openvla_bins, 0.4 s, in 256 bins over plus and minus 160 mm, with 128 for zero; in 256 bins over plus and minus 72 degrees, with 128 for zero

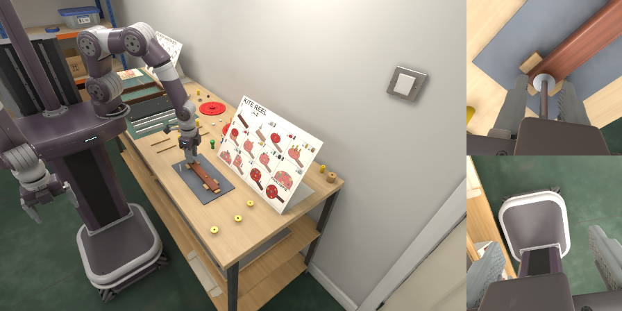R -561 175 808, -1 77 64, -81 37 -46, 94. L -178 5 1087, 0 77 64, -29 61 -74, 35. Base. Camera 755, 0 -77 -64

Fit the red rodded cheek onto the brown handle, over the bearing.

128 128 128 128 128 128 255 132 66 88 128 124 125 95 128 128 128
